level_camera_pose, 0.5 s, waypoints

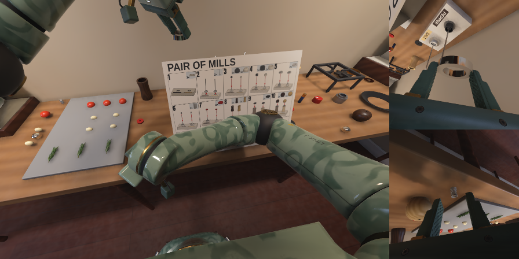R -172 385 183, -50 80 32, -53 1 -85, 37. L -45 124 473, 43 80 43, -71 0 71, 52. Base. Head -9 51. Camera 432, 0 77 63, 100 0 0
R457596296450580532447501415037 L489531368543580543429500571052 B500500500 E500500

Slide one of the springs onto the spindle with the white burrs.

R451601300450580532447501415026 L489531368543580543429500571042
